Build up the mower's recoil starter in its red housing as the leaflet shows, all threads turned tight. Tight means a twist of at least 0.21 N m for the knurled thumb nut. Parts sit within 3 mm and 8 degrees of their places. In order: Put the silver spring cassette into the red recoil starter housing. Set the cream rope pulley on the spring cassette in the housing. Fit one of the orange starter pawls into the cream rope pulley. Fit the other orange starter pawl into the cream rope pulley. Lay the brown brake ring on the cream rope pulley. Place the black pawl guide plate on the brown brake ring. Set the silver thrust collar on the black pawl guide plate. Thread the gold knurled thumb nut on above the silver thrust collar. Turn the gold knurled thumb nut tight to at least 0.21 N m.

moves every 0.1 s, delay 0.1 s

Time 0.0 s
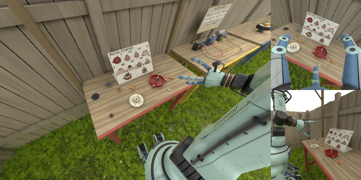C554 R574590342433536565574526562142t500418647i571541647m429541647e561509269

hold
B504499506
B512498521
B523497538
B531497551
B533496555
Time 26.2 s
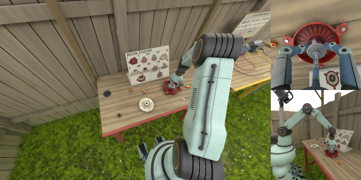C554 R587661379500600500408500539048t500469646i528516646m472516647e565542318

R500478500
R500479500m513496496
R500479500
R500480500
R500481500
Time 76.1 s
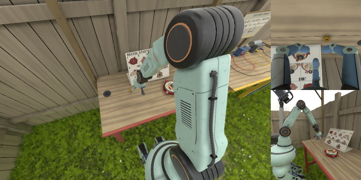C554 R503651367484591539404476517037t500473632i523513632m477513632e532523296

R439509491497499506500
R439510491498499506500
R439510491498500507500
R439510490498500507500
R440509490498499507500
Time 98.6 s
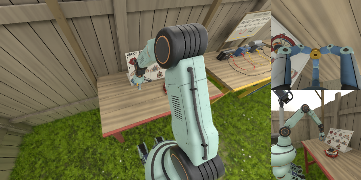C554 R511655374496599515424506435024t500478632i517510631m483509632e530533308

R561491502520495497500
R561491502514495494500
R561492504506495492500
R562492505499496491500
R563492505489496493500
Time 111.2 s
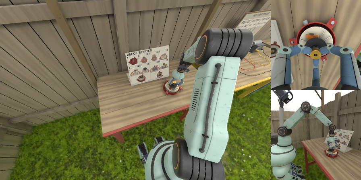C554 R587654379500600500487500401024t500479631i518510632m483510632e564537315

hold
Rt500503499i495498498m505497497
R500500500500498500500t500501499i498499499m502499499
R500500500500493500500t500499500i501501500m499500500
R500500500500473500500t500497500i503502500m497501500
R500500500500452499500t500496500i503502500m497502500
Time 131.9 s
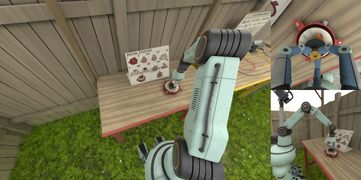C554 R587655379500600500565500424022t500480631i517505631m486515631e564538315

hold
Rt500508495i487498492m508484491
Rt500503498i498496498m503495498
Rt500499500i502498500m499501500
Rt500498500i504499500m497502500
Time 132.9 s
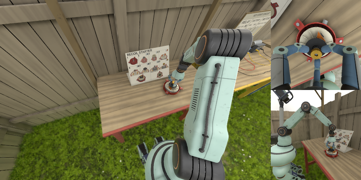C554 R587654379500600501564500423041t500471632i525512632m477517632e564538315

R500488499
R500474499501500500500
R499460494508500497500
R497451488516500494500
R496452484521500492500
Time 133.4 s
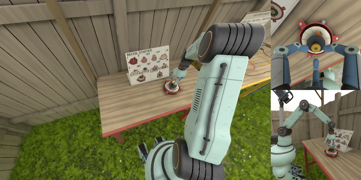C554 R587644378502600506564503423044t500470633i526515633m474515633e562531308

R496460484521500492500
R496470488517500493500
R497479492512500495500
R499489496507500498500
hold
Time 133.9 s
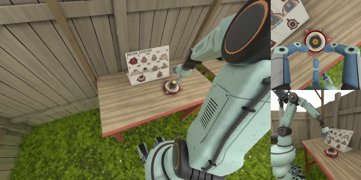C554 R585624372514591538565520427044t500470633i526515633m474515633e554514284

hold
hold
hold
hold
hold
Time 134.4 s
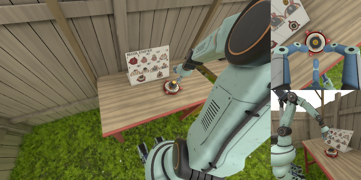C554 R585624372515590540565522428044t500470633i526515633m474515633e553513282

R500500500
hold
hold
hold
hold
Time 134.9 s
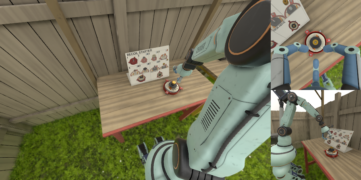C554 R585624371515590540565522428044t500470633i526515633m474515633e553513282

done
